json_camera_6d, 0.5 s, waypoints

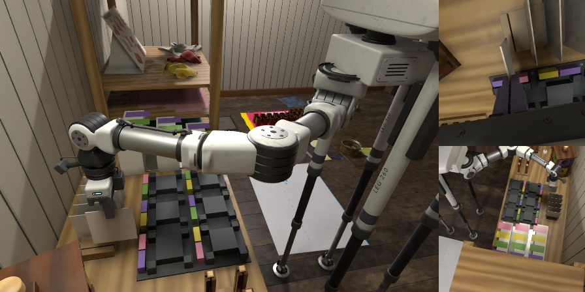R -270 164 643, -4 87 49, -20 -49 85, 1. Base. Camera 659, 4 -83 -55
{"arm": {"position": [-0.270, 0.164, 0.643], "rotation": [-0.979, 0.066, -0.192, -0.200, -0.490, 0.849], "gripper": 0.001}, "base": [0.000, 0.000, 0.000]}

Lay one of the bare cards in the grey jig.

{"arm": {"position": [-0.173, 0.175, 0.648], "rotation": [-0.979, 0.033, -0.200, -0.203, -0.160, 0.966], "gripper": 0.000}, "base": [0.000, 0.000, 0.000]}
